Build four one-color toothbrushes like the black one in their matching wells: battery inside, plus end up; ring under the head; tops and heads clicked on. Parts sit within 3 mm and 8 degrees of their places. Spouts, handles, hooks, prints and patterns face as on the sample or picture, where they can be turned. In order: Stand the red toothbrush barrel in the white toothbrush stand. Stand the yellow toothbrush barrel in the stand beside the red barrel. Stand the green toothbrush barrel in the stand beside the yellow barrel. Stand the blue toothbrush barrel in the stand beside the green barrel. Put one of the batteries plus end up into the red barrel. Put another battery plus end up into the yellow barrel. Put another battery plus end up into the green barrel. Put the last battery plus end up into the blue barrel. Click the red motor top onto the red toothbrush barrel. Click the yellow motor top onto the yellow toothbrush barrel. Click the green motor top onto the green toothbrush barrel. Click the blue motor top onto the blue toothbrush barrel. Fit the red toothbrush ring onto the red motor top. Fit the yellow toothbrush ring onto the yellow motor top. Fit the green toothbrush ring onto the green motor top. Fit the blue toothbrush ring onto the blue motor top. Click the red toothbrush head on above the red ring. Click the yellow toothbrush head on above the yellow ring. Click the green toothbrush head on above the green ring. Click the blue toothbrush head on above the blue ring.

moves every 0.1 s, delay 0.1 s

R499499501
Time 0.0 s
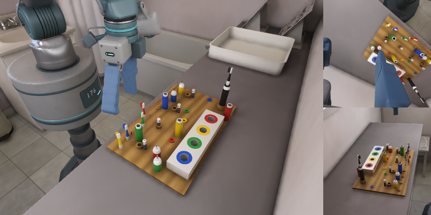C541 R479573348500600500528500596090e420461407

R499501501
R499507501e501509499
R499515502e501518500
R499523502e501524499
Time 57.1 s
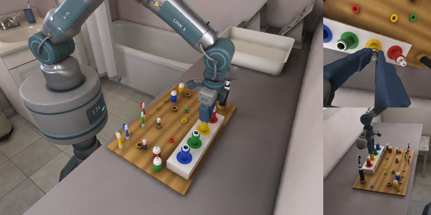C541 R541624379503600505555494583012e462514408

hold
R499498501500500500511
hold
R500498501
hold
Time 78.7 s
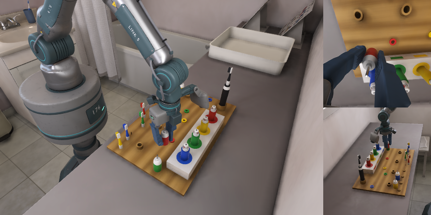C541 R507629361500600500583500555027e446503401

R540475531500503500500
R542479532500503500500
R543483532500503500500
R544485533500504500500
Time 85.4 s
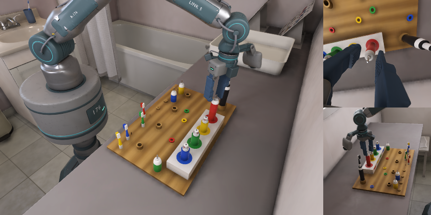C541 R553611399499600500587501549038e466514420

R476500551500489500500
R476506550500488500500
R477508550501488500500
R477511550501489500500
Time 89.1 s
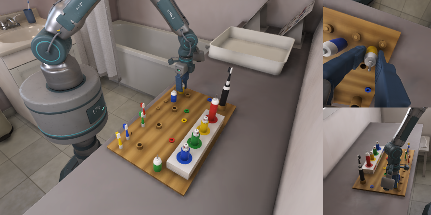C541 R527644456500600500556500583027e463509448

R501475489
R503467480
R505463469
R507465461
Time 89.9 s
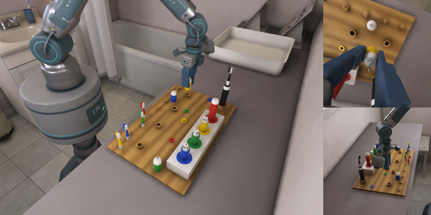C541 R532622433500600501556499583027e455501436

R509480450500500500500
R509482449500500500500
R509485448
R509486448500500499500
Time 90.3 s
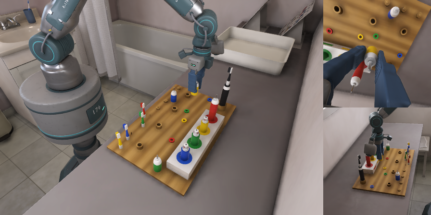C541 R536614412501600502555498583027e454501427

R510489448
R510492448500500500500
R509498451500500500500
R507503458
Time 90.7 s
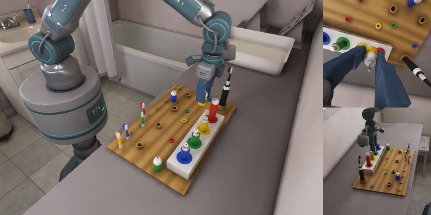C541 R541610390501600503555497583027e457505417

R504507472
R502508486
R500505496
hold
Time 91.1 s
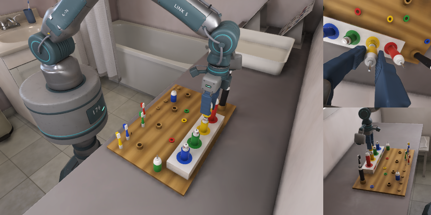C541 R543614380501600503555497583027e460510411

R499499501
hold
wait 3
R499498502
hold
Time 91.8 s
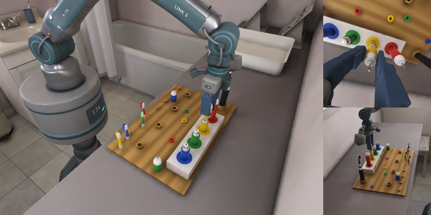C541 R543614380501600502555497583027e460511410

hold
hold
hold
R499501500
R498503500
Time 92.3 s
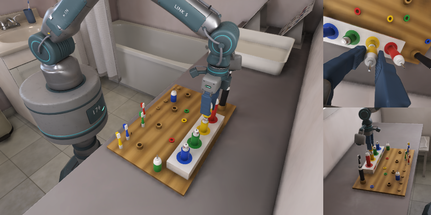C541 R543614380501600502555497583027e460511411

R498505500
R499504500
R499504500
R499504501
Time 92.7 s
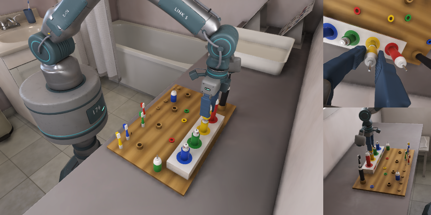C541 R542616380501600502555497583027e461511410

R498504501
R499504501
R499504500
R499505500
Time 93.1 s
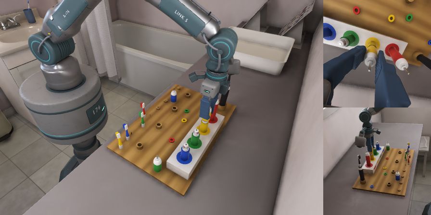C541 R542618380501600502555497583027e461512410

R499505501
R499504501
R499504501
R499503500
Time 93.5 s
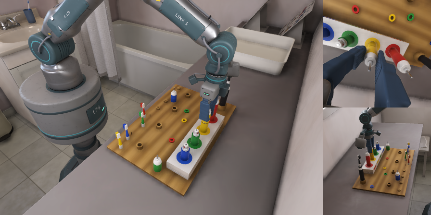C541 R542621380501600502555497583027e462513410

R499502500
R499499501
hold
hold
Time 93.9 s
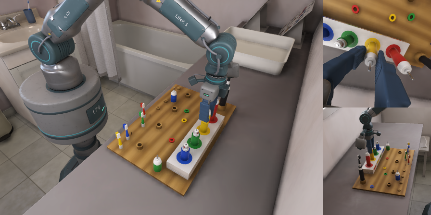C541 R542621380501600502555497583027e462513410

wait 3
R499502500
R499505500
R499508501
R499510501
R499511501501500500500
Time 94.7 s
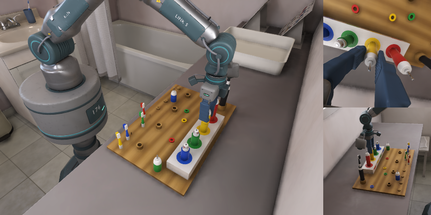C541 R542621380502600502555498583027e462513410

hold
hold
hold
R498513501
R498515501
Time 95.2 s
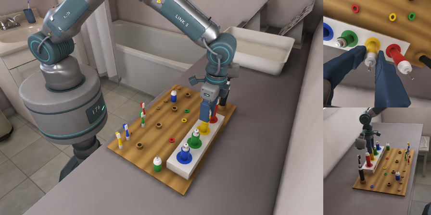C541 R543622380501600502556498583027e463514410

hold
hold
R498508501
R498503501501500500511
R498501501
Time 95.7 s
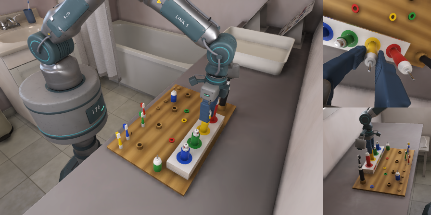C541 R543622380501600502556498583027e463514409

R498500502
hold
hold
R498497501
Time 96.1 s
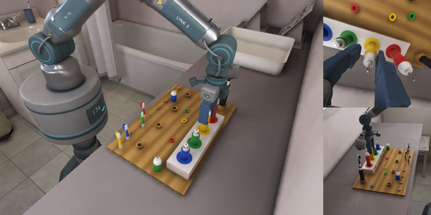C541 R543622380501600502556497583038e463514410

hold
hold
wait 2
R500497501
R501495502
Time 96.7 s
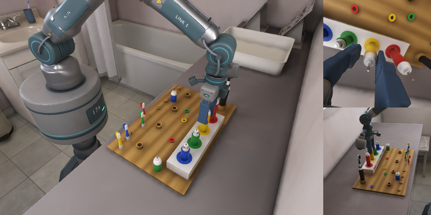C541 R542622380501600503556497583038e462513410

R500490503
R499485502
R498472501
R497462499
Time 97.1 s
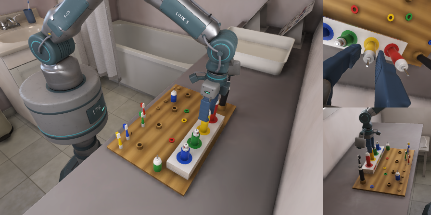C541 R543619381501600503556497583038e461512410

R490460493500499500500
R481467485
R469485476500498500500
R461501471
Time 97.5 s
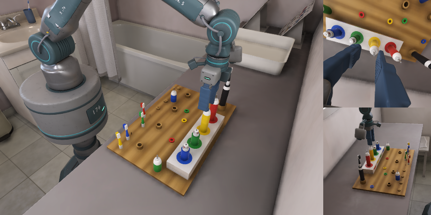C541 R539604378502600502555497584038e455506411

R457513468499498501500
R458516468499498501500
R459519469499498500500
R460520469499498500500
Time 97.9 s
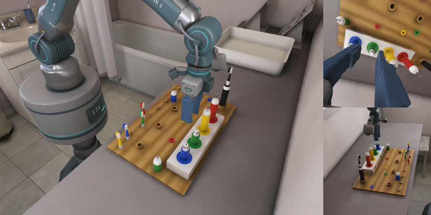C541 R523608365501600502552498585038e447501406

R460522470499498501500
R462523471499498501500
R465524474499498501500
R470524478
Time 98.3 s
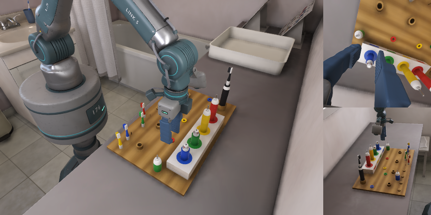C541 R507617353501600501550498587038e442500399

R479520486499499500500
R489514493499499500500
R496506498
hold
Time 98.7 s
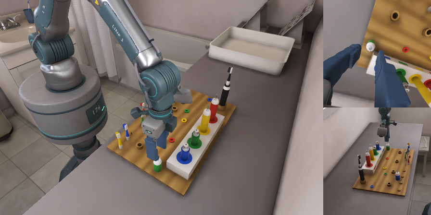C541 R499626346501600501548499588038e441502394

hold
hold
hold
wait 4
R499510502
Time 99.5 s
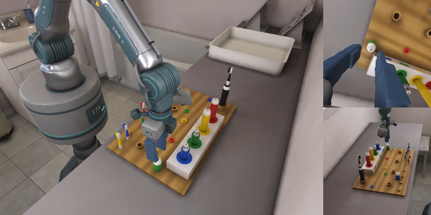C541 R498627345501600500548499588038e441503394

R499521502
R499529502
R499527501
R499525501
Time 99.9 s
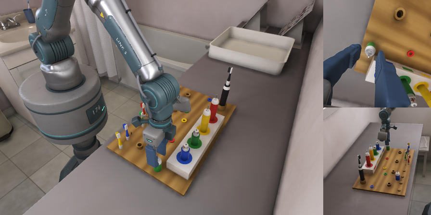C541 R498635345500600501548499588038e444506392

R499522501
R499518501
R499513502
R499508500
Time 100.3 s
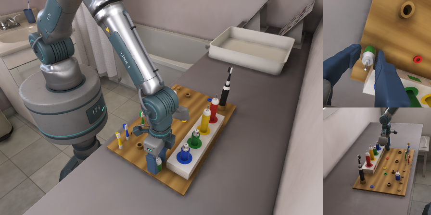C541 R498645345500600501548499588038e447511388

R498505499499500500462
R498502499
R499501500
hold
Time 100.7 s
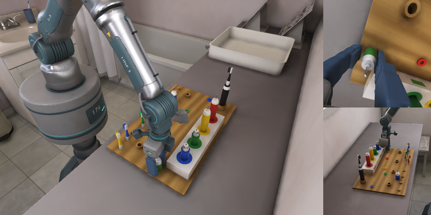C541 R498647345500600500548500588029e448512387

hold
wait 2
R499493501
R499485501
R501470502
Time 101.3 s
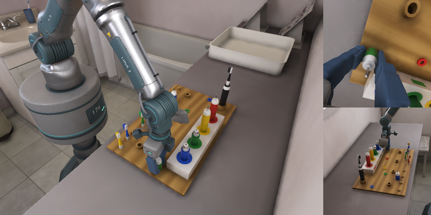C541 R498646345500600500548500588027e448512388

R504458504500501500500
R513452509500502500500
R523454515500502501500
R533459521500502501500
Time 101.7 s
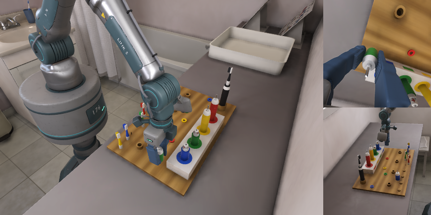C541 R500632346501600500549500587027e444505393

R538464524500503500500
R541470525500503500500
R542475526499503500500
R542485526
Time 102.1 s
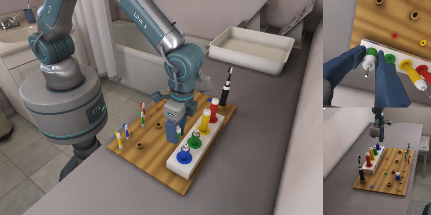C541 R515617355500600499553501585027e447503400

R538495524500502499500
R525505516
R512510508500501499500
R503507502
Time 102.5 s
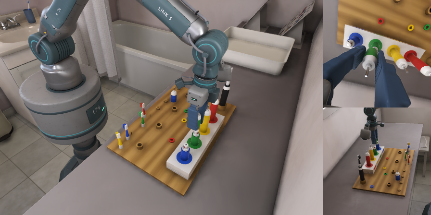C541 R530615364499600499555501584027e454508404

hold
R498498500500500500500
R499498501
hold
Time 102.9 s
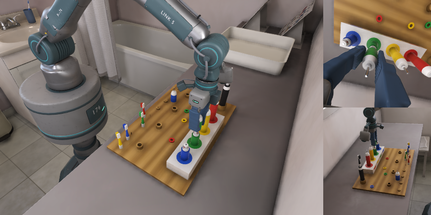C541 R531617364500600499555501583027e455509404

R499499501
hold
R499500500
R500502500
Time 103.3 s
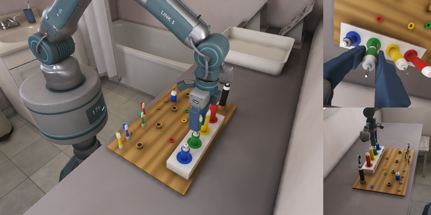C541 R531617364500600499555501583027e455509404

R500504500
R499504501
R499504501
R499504501
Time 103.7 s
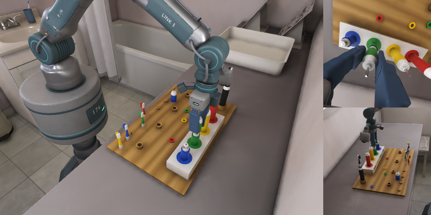C541 R531619364500600499555501583027e456510404

R499504501
R499504501
R499504501
R499505501
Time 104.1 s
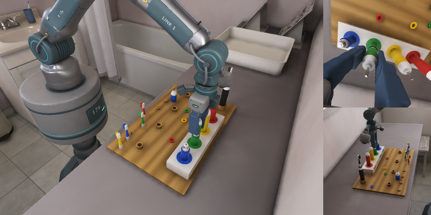C541 R531621364500600499555501583027e457510403

R499504501
R500504501
R500504501
R499504501
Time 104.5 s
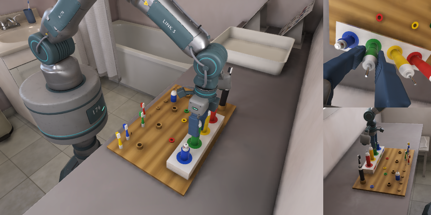C541 R531623364500600499555501583027e457511403

R499503501
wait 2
R499503501
R499505501
R499508501
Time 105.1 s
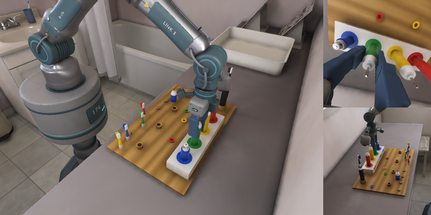C541 R532624364500600499555501583027e458512403

R499510501
R498512501
R498514501
hold
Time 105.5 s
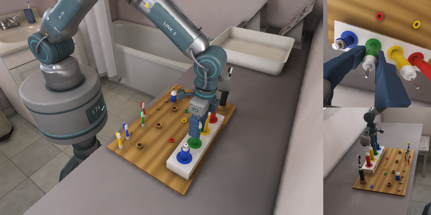C541 R532625364500600498555502583027e459512403

hold
hold
hold
R497507501
R497503501501500500511
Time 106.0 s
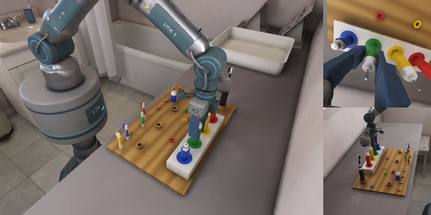C541 R532626364500600498555502583027e459513403

R497501501
R498500502
R498499502
hold
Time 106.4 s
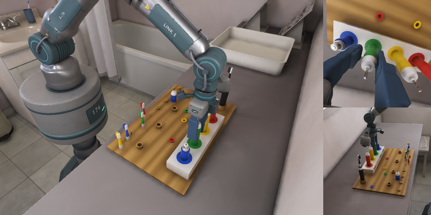C541 R532626364500600498555501583038e458513403

hold
hold
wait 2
R500498502
R501495503
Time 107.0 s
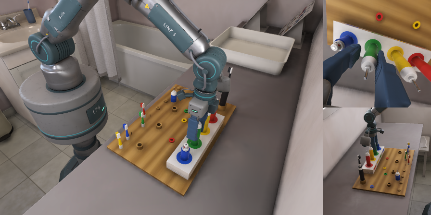C541 R531626364500600499555501583038e458512403

R500491503
R499485502
R499473502
R499462504
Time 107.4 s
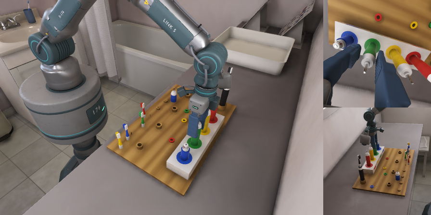C541 R532622365500600499555501583038e457511404

R497456513
R494457524
R492466537
R490478546
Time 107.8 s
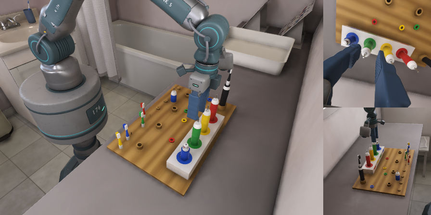C541 R530605372500600498555501583038e452503408

R489491551
R488499553
R488506553501500500500
R488509552
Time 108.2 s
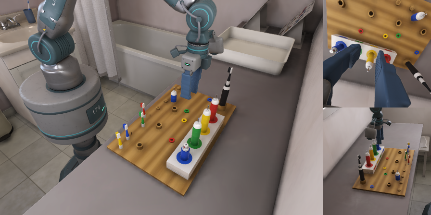C541 R526602392500600498555501583038e445496419

R489513550
R489516549
R489519549
R489520548501500500500
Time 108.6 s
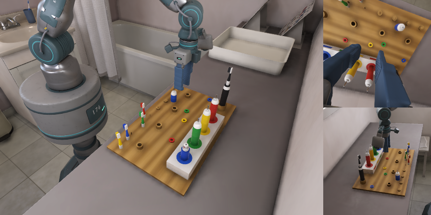C541 R522608413500600499555501583038e443493427

R489522547
R490524545
R491525540
R492524534
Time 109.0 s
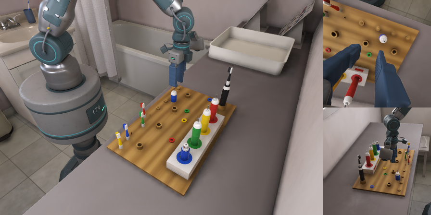C541 R518618432500600499555501583038e444493435

R494520523
R496513512
R497506504
hold
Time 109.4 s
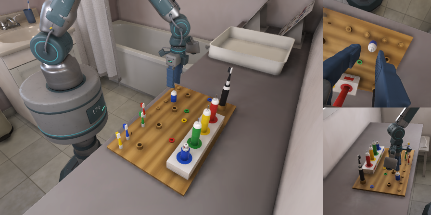C541 R517626440500600499555501583038e447495439

R499499500501500500500
R499498499
hold
hold
